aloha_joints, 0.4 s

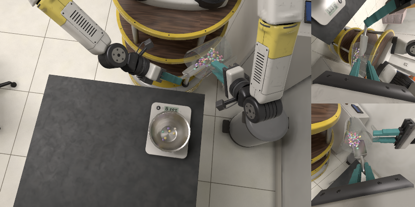R joints 44 52 54 127 9 22 18, 473 48 908, -5 79 -61, 49 55 67, 15. L joints -1 41 -19 100 14 89 99, 426 181 950, -68 -36 -64, -54 -33 77, 22. Camera 807 10 1745, -27 -3 -96, -13 99 1
[-0.025, 0.707, -0.339, 1.753, 0.239, 1.547, 1.720, 0.20, 0.767, 0.904, 0.938, 2.209, 0.161, 0.387, 0.310, 0.13]

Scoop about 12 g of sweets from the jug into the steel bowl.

[-0.035, 0.720, -0.344, 1.737, 0.234, 1.566, 1.744, 0.00, 0.573, 0.835, 0.771, 2.067, 0.160, 0.612, 0.565, 0.01]
